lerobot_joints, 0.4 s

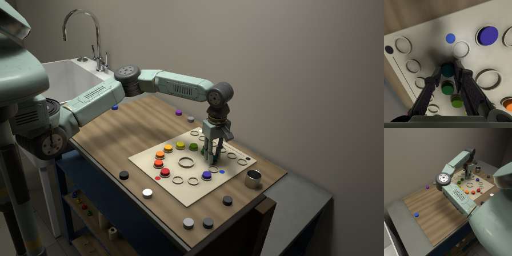R joints -11 106 84 87 77 95 27, 692 -314 43, 5 0 -100, -97 26 -5, 28. Torso joints 579. Base. Camera -28 -850 678, 64 58 -51, 71 -70 9
{"j1.pos": -10.5, "j2.pos": 106.0, "j3.pos": 84.5, "j4.pos": 86.9, "j5.pos": 77.2, "j6.pos": 95.3, "j7.pos": 27.2, "grip.pos": 23, "t1.pos": 578.9, "forward.pos": 0.0, "left.pos": 0.0, "turn_left.pos": 0.0}

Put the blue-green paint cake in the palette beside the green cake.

{"j1.pos": -10.5, "j2.pos": 106.0, "j3.pos": 84.5, "j4.pos": 86.9, "j5.pos": 77.2, "j6.pos": 95.3, "j7.pos": 27.2, "grip.pos": 32, "t1.pos": 578.8, "forward.pos": 0.0, "left.pos": -0.1, "turn_left.pos": 0.0}
